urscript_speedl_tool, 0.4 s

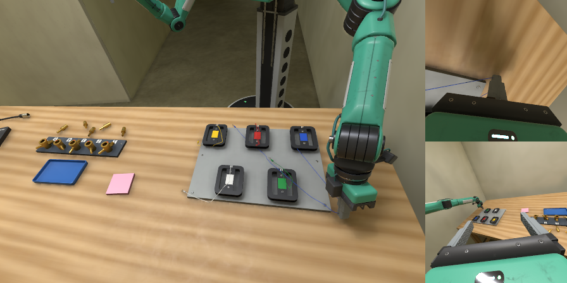R -364 181 983, 35 15 -92, -93 15 -33, 110. L 256 556 226, 5 95 -30, 9 -30 -95, 0. Camera 586, -10 74 67, 99 13 0

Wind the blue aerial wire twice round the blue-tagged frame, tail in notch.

speedl(in_tool([0.000, 0.000, 0.000, 0.00, 0.00, 0.00]), a=5) # right
rq_move(0) # right
speedl(in_tool([0.028, -0.007, 0.002, 0.05, 0.04, -0.10]), a=5) # left
rq_move(255) # left
